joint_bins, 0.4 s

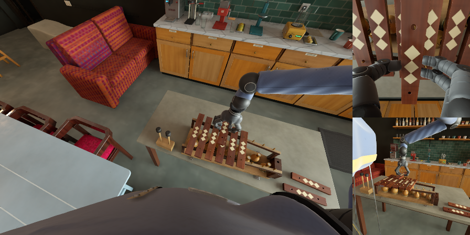R joints 90 52 -115 124 -69 -14 90, 571 -283 194, 1 0 -100, 37 93 1, 37, tips 0 -30 158, 15 29 160, -15 29 159. Torso joints 884. Base. Camera 129 -4 929, 57 3 -82, 5 -100 0

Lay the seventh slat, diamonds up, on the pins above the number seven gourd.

131 168 119 146 129 119 101 36 128 128 128 128 128 128 128 128 128 128 128 128 128
